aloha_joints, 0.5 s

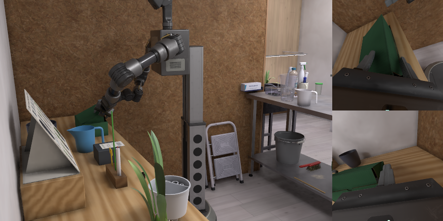R joints 19 46 -86 110 64 -20 32, 498 -248 163, 97 19 -12, 19 -98 -2, 0. L joints 69 29 -122 97 9 -3 -151, 498 10 131, 23 -84 -50, -86 7 -51, 69. Torso joints 934. Base. Camera 500 2040 624, -20 -95 -23, -98 21 -2
[1.209, 0.512, -2.123, 1.689, 0.154, -0.046, -2.632, 0.63, 0.338, 0.804, -1.501, 1.929, 1.110, -0.341, 0.559, 0.00, 0.934, 0.000, 0.000, 0.000]

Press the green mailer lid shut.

[1.139, 0.530, -2.050, 1.712, 0.107, -0.075, -2.325, 0.81, 0.338, 0.805, -1.501, 1.929, 1.110, -0.341, 0.558, 0.00, 0.934, 0.000, 0.000, 0.000]
